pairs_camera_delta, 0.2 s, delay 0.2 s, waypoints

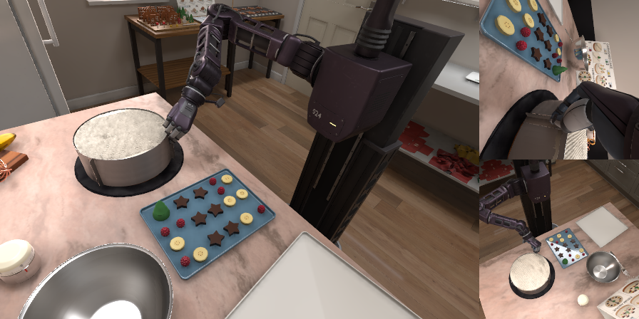R -186 -56 703, -61 59 52, 0 66 -75, 0, tips 14 35 104, 14 43 105, 5 38 53, -8 36 47, -18 35 42. Base. Camera 527, 11 -75 -66

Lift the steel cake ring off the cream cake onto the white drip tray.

position x=-2 y=-3 z=-3 rotation rx=+0.1 ry=+0.3 rz=-0.8 grip=+1 thumb thumb_x=+3 thumb_y=+34 thumb_z=-22 index index_x=+8 index_y=-35 index_z=-26 middle middle_x=+0 middle_y=-1 middle_z=+1 ring ring_x=+0 ring_y=+0 ring_z=-1 little little_x=+1 little_y=-1 little_z=+1 | base forward=+0 left=+0 turn_left=+0.0
